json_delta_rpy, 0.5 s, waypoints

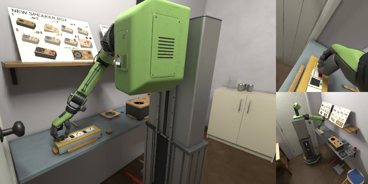R 289 -404 834, 1 1 -100, 99 11 1, 14, tips 14 33 124, 24 61 125, 6 62 125, -10 41 63. Base. Camera 311 381 1271, -52 -82 -25, -85 53 3

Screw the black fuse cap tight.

{"arm": {"position": {"x": 0.1, "y": -0.3, "z": 0.2}, "rotation": {"roll": 0.3, "pitch": 0.6, "yaw": -47.6}, "grip": 0.00, "thumb": {"thumb_x": 3.9, "thumb_y": 22.2, "thumb_z": -7.9}, "index": {"index_x": -2.0, "index_y": -11.1, "index_z": -4.1}, "middle": {"middle_x": 0.0, "middle_y": -8.1, "middle_z": -3.1}, "ring": {"ring_x": 0.0, "ring_y": 1.0, "ring_z": -5.6}}}
